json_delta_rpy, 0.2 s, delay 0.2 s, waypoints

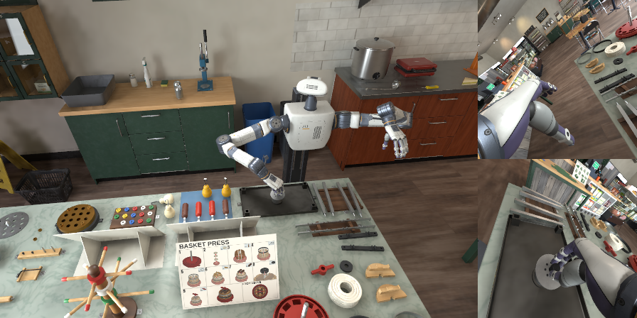R 451 -274 85, -8 12 -99, 51 86 6, 13, tips 15 34 125, 22 63 128, 3 62 128, -10 40 66, -21 39 60. L 500 300 351, 26 2 -97, -96 -8 -26, 96, tips 15 12 123, 21 -106 124, 4 -106 125, -13 -107 122, -28 -104 102. Base. Camera 1623 -580 1274, -78 6 -62, 10 99 -3

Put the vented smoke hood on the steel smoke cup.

{"right": {"position": {"x": -4.1, "y": 2.4, "z": -6.7}, "rotation": {"roll": -3.3, "pitch": -5.8, "yaw": 0.1}, "grip": 0.00, "thumb": {"thumb_x": -0.7, "thumb_y": 18.0, "thumb_z": -6.4}, "index": {"index_x": -0.9, "index_y": -8.5, "index_z": -2.1}, "middle": {"middle_x": 0.9, "middle_y": -10.2, "middle_z": -4.1}, "ring": {"ring_x": -0.1, "ring_y": 0.0, "ring_z": 0.1}, "little": {"little_x": 0.3, "little_y": 0.0, "little_z": 0.1}}, "left": {"position": {"x": -0.7, "y": 0.0, "z": -0.2}, "rotation": {"roll": 0.1, "pitch": 0.1, "yaw": 0.0}}}
